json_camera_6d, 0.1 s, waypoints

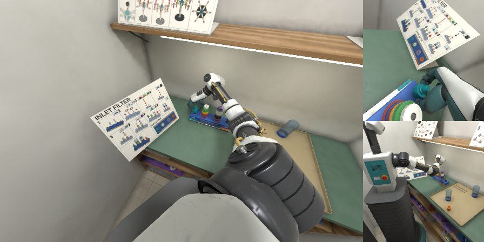R 97 -86 831, -1 63 77, -100 -1 0, 37, tips 15 20 125, 24 73 125, 6 73 126, -10 40 65, -21 39 58. Base. Head -38 50. Camera 669, 1 -63 -77
{"arm": {"position": [0.097, -0.086, 0.831], "rotation": [-0.012, 0.775, -0.632, -1.000, -0.014, 0.002], "gripper": 0.037, "thumb": [0.015, 0.020, 0.125], "index": [0.024, 0.073, 0.125], "middle": [0.006, 0.073, 0.126], "ring": [-0.010, 0.040, 0.065], "little": [-0.021, 0.039, 0.058]}, "base": [0.000, 0.000, 0.000], "head": [-0.664, 0.872]}

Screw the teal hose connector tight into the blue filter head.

{"arm": {"position": [0.095, -0.085, 0.832], "rotation": [0.366, 0.722, -0.587, -0.931, 0.278, -0.238], "gripper": 0.036, "thumb": [0.015, 0.020, 0.125], "index": [0.024, 0.072, 0.125], "middle": [0.006, 0.073, 0.126], "ring": [-0.010, 0.040, 0.065], "little": [-0.021, 0.039, 0.059]}, "base": [0.000, 0.000, 0.000], "head": [-0.661, 0.873]}
